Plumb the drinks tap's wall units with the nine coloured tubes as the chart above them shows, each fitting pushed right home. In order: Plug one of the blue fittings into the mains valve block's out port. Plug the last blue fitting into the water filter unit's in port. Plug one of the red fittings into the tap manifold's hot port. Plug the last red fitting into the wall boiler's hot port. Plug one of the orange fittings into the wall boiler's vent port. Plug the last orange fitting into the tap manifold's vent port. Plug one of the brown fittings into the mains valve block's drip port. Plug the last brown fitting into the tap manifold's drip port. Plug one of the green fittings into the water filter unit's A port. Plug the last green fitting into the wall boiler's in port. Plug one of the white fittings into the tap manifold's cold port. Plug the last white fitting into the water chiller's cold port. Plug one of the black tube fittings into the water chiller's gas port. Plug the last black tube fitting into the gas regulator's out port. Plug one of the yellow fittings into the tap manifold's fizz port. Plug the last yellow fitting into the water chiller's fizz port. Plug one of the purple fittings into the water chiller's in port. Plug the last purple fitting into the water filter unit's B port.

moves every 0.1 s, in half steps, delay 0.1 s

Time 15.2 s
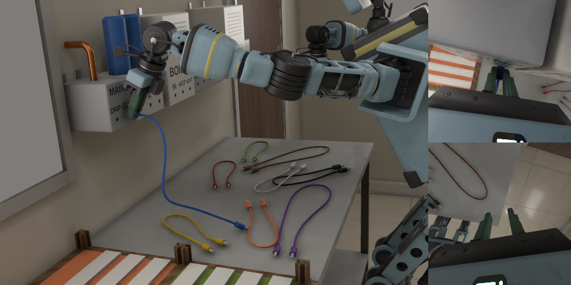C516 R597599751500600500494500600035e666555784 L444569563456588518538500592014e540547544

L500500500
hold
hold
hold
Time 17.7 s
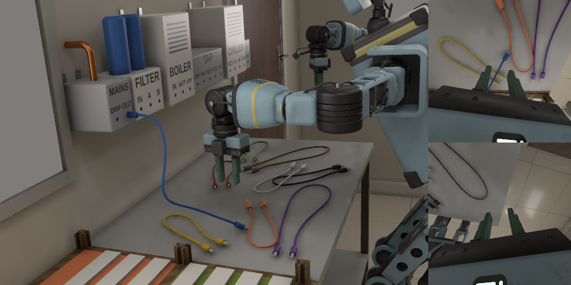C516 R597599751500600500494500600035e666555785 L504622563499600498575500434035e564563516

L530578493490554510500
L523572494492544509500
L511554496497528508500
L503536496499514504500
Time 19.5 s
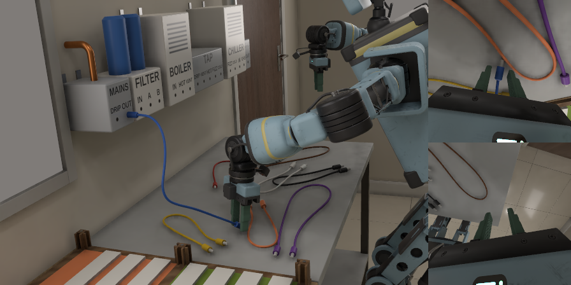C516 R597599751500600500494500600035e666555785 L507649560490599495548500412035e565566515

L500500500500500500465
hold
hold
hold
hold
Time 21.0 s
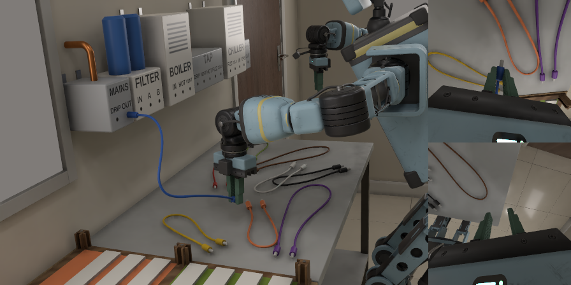C516 R597599751500600500494500600035e666555785 L506629563498600499575500433015e565564515

L476426522516436491500
L470428523517436493500
L463430524517436495500
L459432523518436499500
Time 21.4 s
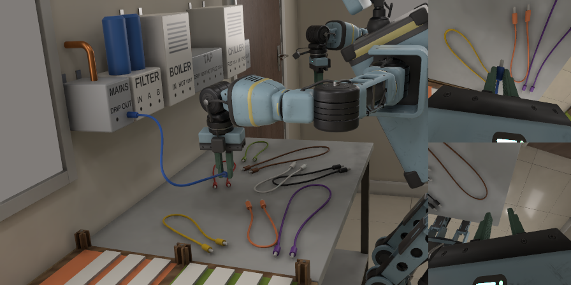C516 R597599751500600500494500600035e666555784 L498611568502599513599500483015e561561519

L458434521518436501500
L454432518518436501500e491484506
L455430514518436503500e490482508
L454428508517434507500e496484501
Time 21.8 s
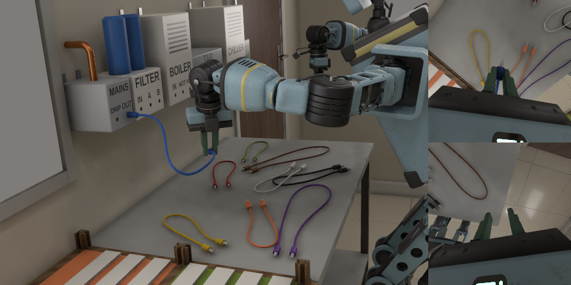C516 R597598751500600500494500600035e666555784 L489596572492596525595500532015e558558521

L455428504517434509500e498486502
L457426501514436511500e497486504
L456428496512436512500e497486506
L452428496512436514500e492484509
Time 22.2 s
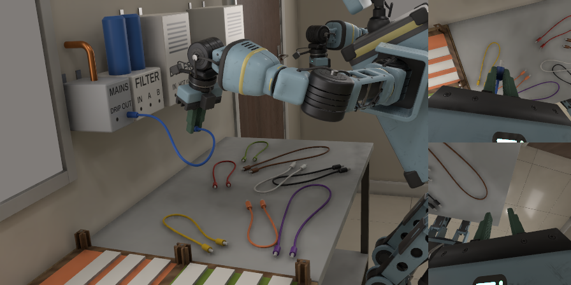C516 R597598751500600500494500600035e666555784 L480582573474593527573500569015e558555521

L446432497510440514500
L433454509506456511500
L425482519503474507500
L440498520
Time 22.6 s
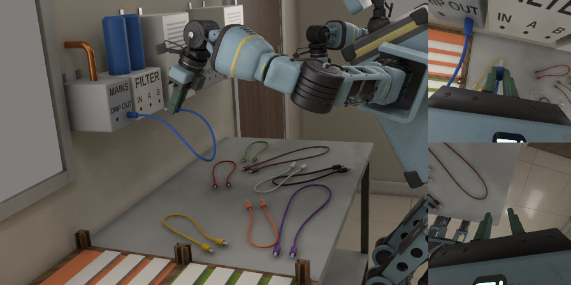C516 R597598751500600500494500600035e666555784 L467570574457588520541500591015e553551526

L463504514500498502500
L484504507
hold
hold
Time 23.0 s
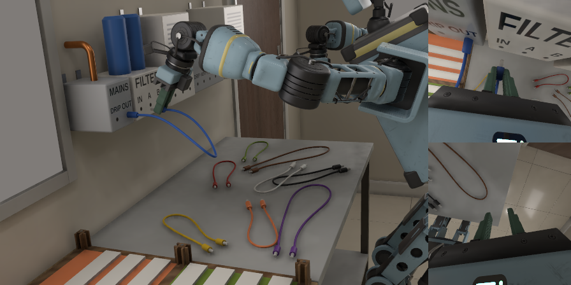C516 R597598751500600500494500600035e666555784 L460570576455587519539500592015e547550533

hold
L484498497
L472496495500498500500
L473496501
L479498506
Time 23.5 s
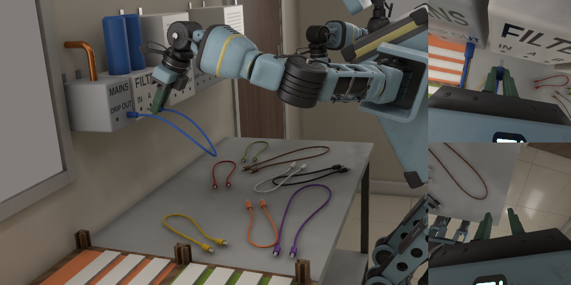C516 R597599751500600500494500600035e666555784 L456570576455587519538500592015e545549536

L483500507
L485500505
hold
hold
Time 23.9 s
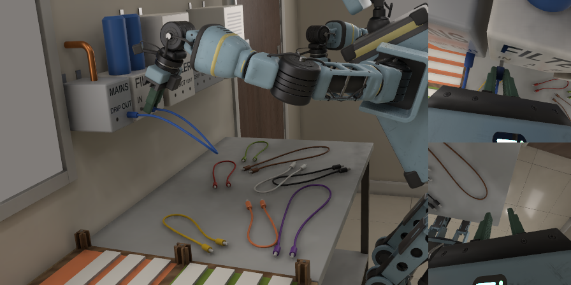C516 R597599751500600500494500600035e666555784 L452569577455588518538500592015e543549539

hold
L491500503
L485500505
L480500509
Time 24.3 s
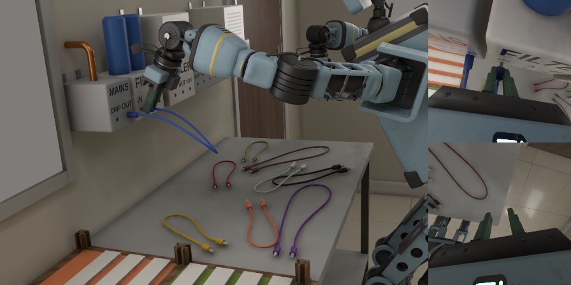C516 R597598751500600500494500600035e666555785 L452569578456588518538500592015e542548540

L478500508e491492517
L478500508e493490515
L476500508
L481500507
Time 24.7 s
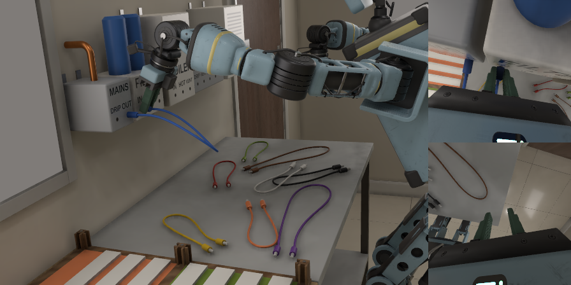C516 R597599751500600500494500600035e666555784 L450569578457588518538500592015e541547543

hold
hold
hold
L493500503
L502500498
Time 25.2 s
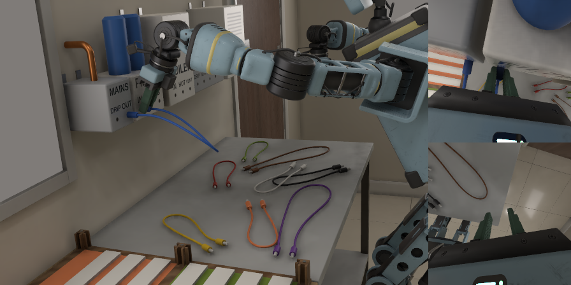C516 R597598751500600500494500600035e666555784 L450569578456588518538500592015e541547543

L504500499
hold
hold
hold
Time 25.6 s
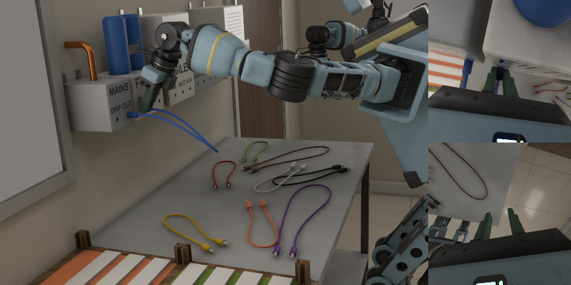C516 R597599751500600500494500600035e666555784 L450569578455587518538500592015e541548541

L502500500500500500520
L500500502
hold
hold
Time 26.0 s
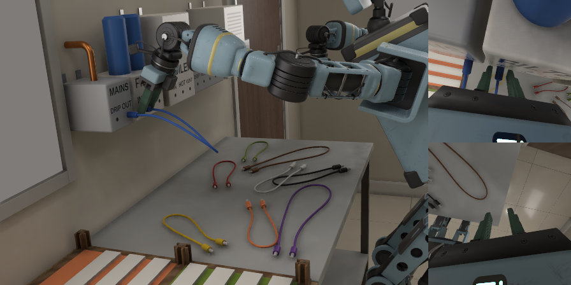C516 R597598751500600500494500600035e666555784 L450569579455587518538500593035e541548541

hold
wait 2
L513488494
L530476489500498500500
L555470489500488500500
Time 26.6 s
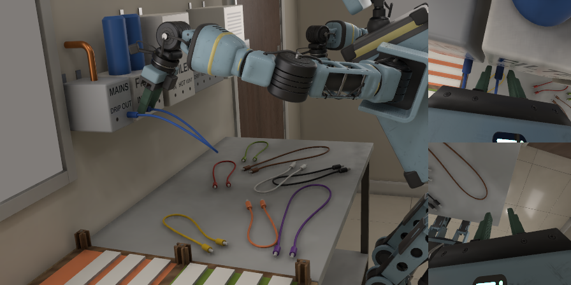C516 R597599751500600500494500600035e666555784 L451569578455587518538500593035e542547540

L571478498500476500500
L573512523500462500500
L566552550500450500500
L558572563500446500500e495510503
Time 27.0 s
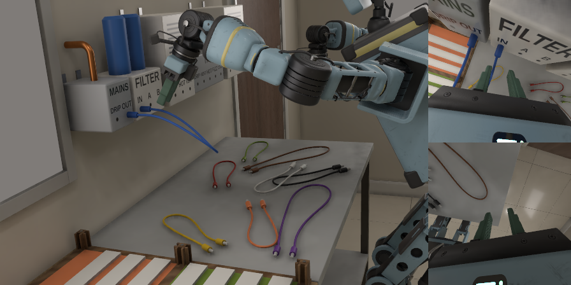C516 R597598751500600500494500600035e666555784 L465566579452587510521500598035e548548532

L556574565502446500500e485504518
L556574565502446500500e474502532
L556576563500444500500
L551578566500444500500
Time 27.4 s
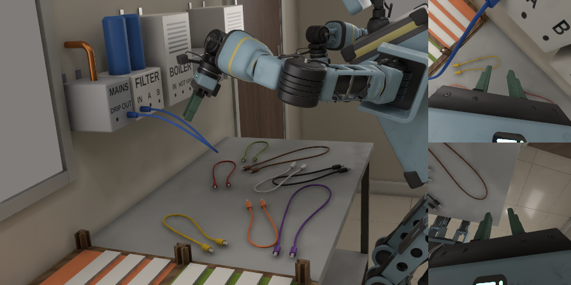C516 R597599751500600500494500600035e666556785 L478582592451587490480500598035e545550535

L545582567502444500500
L539584566502444500500
L535586565500446500500
L527588566500446500500e460534599
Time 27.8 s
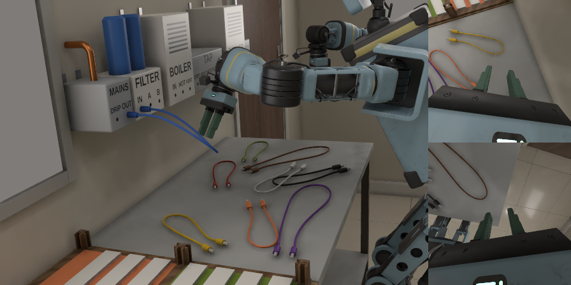C516 R597598751500600500494500600035e666555785 L489602608461586468437500578035e533556556

L517590566500444500500e467526604
L507590564500444500500e477524606
L501590565500446502500e485538607
L498588569500448502500e495552609
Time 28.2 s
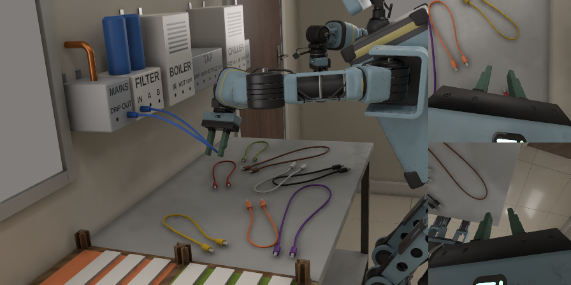C516 R597598751500600500494500600035e666555784 L492621623478586454410500544035e528563580

L495582572500450500500e504558614
L491554574502456500500e513542612
L491538572502466500500
L490526555502478502500
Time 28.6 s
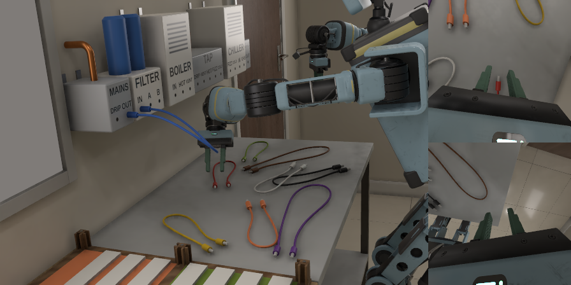C516 R597599751500600500494500600035e666555785 L491636636494585448401501513035e529572599

L494528532500488500500
L496518511500494500500
L499508504
hold
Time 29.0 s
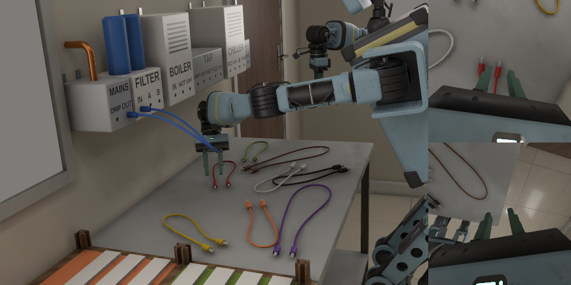C516 R597599751500600500494500600035e666555784 L489641645500585448400501500035e534576613

L500500500
hold
L498512498502502500500
L501530496506502501500
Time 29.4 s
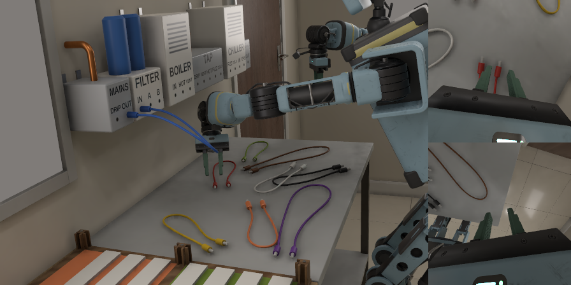C516 R597599751500600500494500600035e666555785 L489641645500586448400500501035e534577613

L503540496
L500536498502500500500
L500526502
L500516500
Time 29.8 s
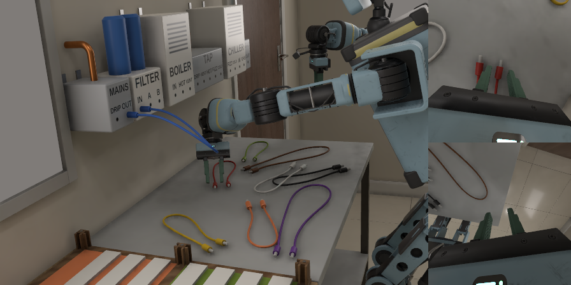C516 R597599751500600500494500600035e666555785 L490649644499587451400500501035e534581612

hold
L500502500
L500500500500500500465
hold
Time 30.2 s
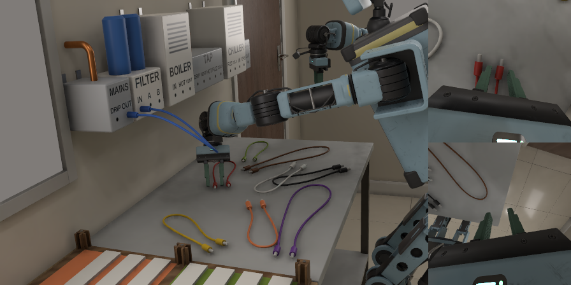C516 R597598751500600500494500600035e666555785 L490651644499587451400500501034e535581612

hold
hold
hold
hold
L515492497
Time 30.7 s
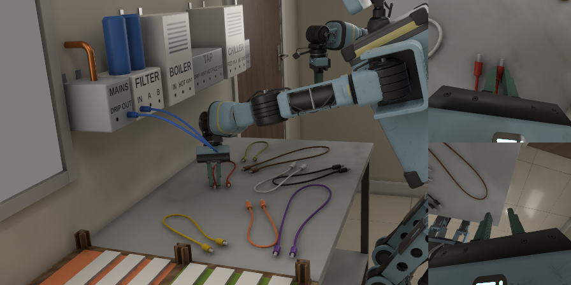C516 R597599751500600500494500600035e666555785 L490651644499587451400500501015e535581612

L532478493500502500500
L540458491502514500500e476468443
L544442494502528498500
L541428499500540498500
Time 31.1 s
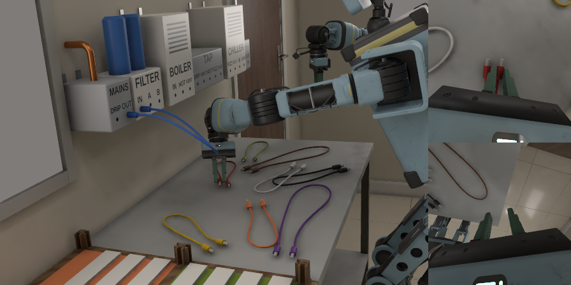C516 R597598751500600500494500600035e666555785 L496644643495587452400499509015e530575600

L528414511500552500500
L519406522500562500500
L513404529500564498500e495432483
L512406533498564498500e500416490
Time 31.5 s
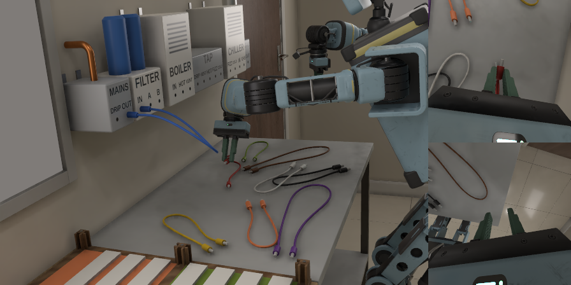C516 R597599751500600500494500600035e666555784 L502628645478588457410499544015e528567594

L518408538500564498500e504418491
L523410541500564500500e506434489
L529414542500564500500e506450487
L528414546500564498500e508452491
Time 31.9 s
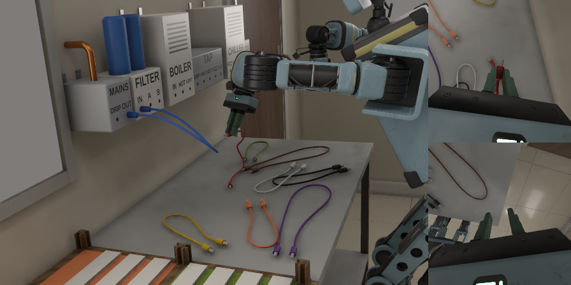C516 R597599751500600500494500600035e666555785 L506607653461588472442500581015e529550592

L526416549500564498500e509454494
L523416551500564498500
L521414554500564498500
L517414556500564498500
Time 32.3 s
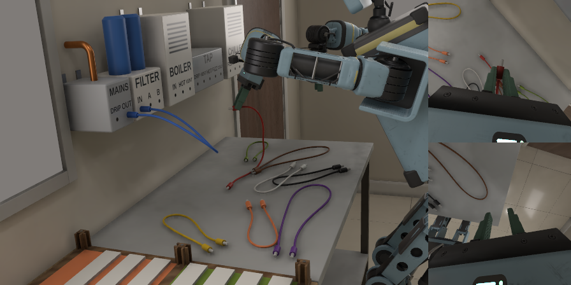C516 R597599751500600500494500600035e666555784 L513586665453588497493500600015e531539590

L510412559500562500500
L490432557498552500500
L456462553500534500500
L444488541500516500500
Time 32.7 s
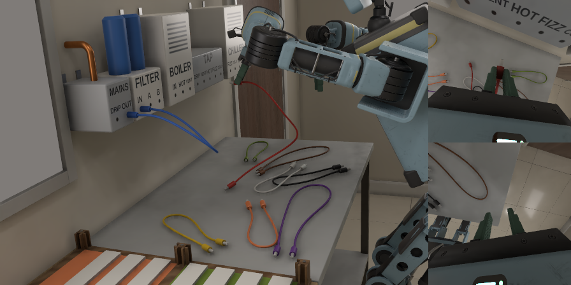C516 R597598751500600500494500600035e666555784 L512570678457589516535500594015e533535595

L453500522500506500500
L474502510
L491502505
hold
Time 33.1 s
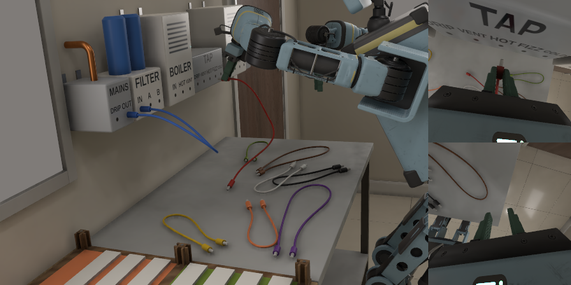C516 R597599751500600500494500600035e666555784 L504569682458589518539500592015e533536598

hold
hold
hold
hold
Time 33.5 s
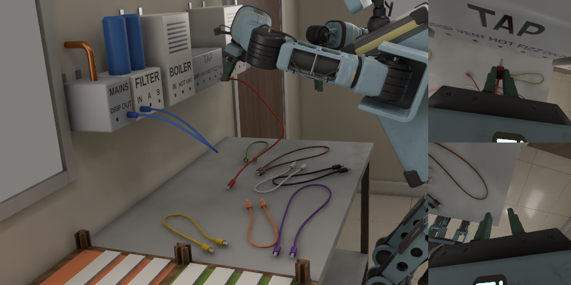C516 R597599751500600500494500600035e666555784 L504569682458589518539500592015e533536598

hold
hold
hold
hold
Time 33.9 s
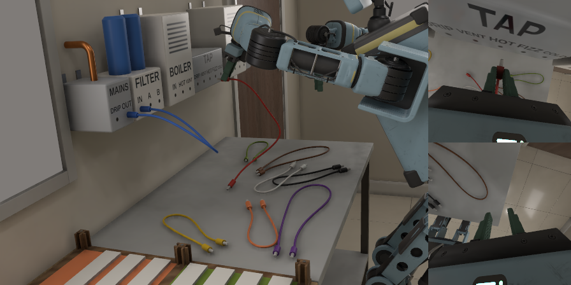C516 R597599751500600500494500600035e666555784 L504569682458589518539500592015e533536598

hold
hold
hold
L485496495
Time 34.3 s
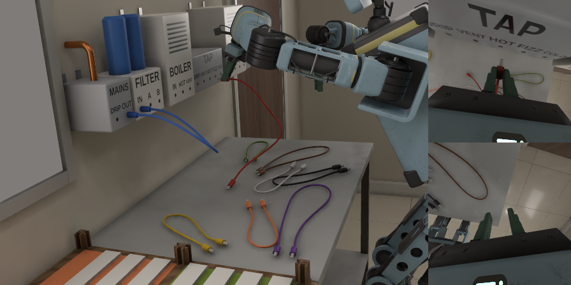C516 R597599751500600500494500600035e666555784 L504569682458589518539500592015e533536598

L469492492500502500500
L470494497
L479498504
L484500507
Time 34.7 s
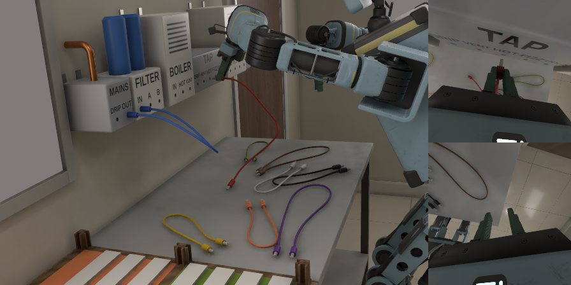C516 R597598751500600500494500600035e666555784 L499568681458589519540500592015e532537597

L487500506
L491500503
hold
hold
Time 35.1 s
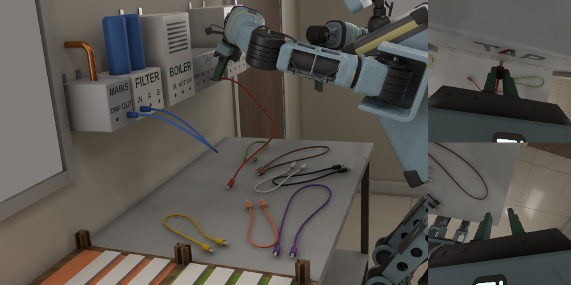C516 R597599751500600500494500600035e666555784 L497568683458589519540500592015e533537599

L489498502
L483498505
L479500506
L479500506
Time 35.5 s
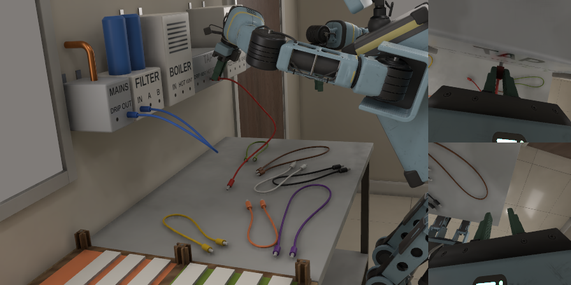C516 R597598751500600500494500600035e666555784 L496568683459589518540500592015e533537600

L477500506
L474500508
hold
hold
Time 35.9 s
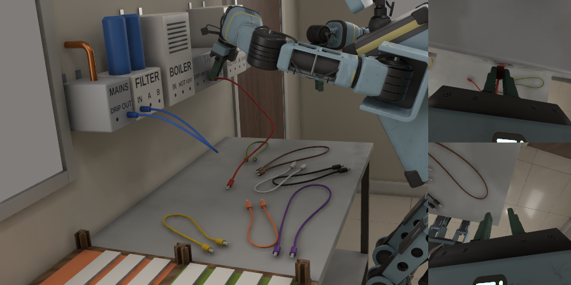C516 R597598751500600500494500600035e666555784 L494568684460590518540500592015e533538602

L494500501
L503500496
L505498497
L505498497
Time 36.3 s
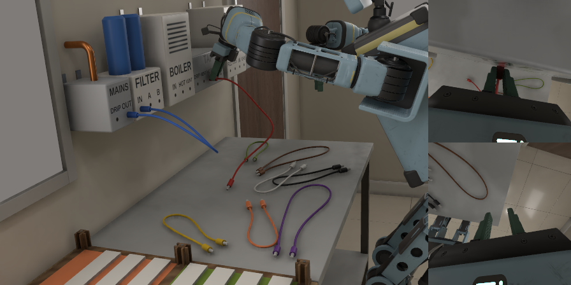C516 R597599751500600500494500600035e666555785 L494568684458589519540500592015e532538601

hold
hold
L502498498498500500520
L500498500
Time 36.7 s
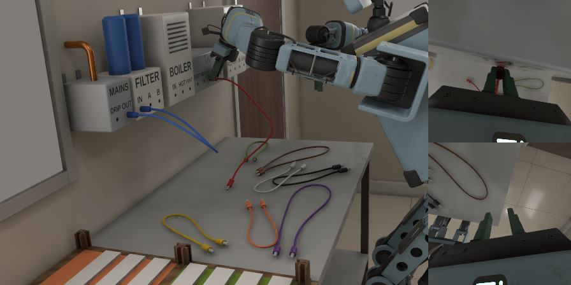C516 R597599751500600500494500600035e666555784 L494568684458589519540500592016e533538601

hold
hold
hold
hold
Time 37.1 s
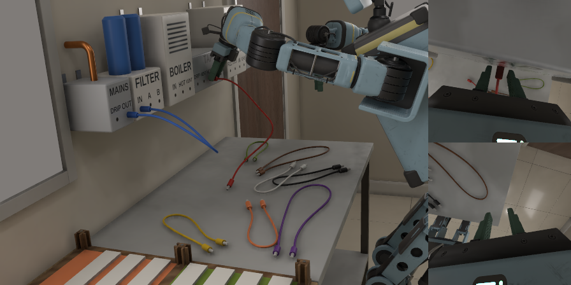C516 R597599751500600500494500600035e666555784 L494568684458589518540500592035e533538601

hold
L513488494
L529476485500498498500
L543470465501488496500e503476472
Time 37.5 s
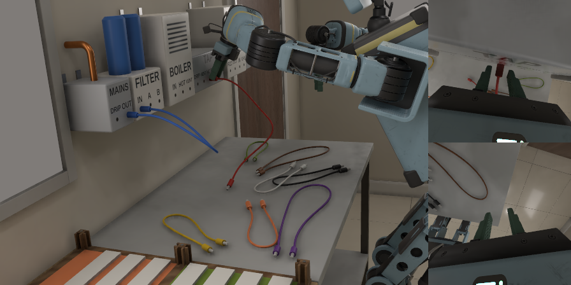C516 R597599751500600500494500600035e666555784 L496566683458589518540500592035e533537601

L547478443497476493500e505472460
L522512423496462489500
L492550409497452485500
L478576409497448481500
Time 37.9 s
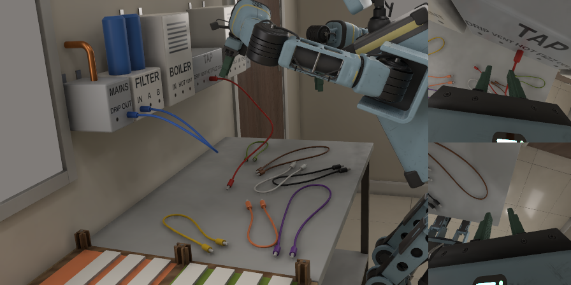C516 R597598751500600500494500600035e666555784 L502568667461592506514500599035e532535590

L477584413499448482500
L485592424501448482500
L491598435503448484500e491542460
L497604449505448485500
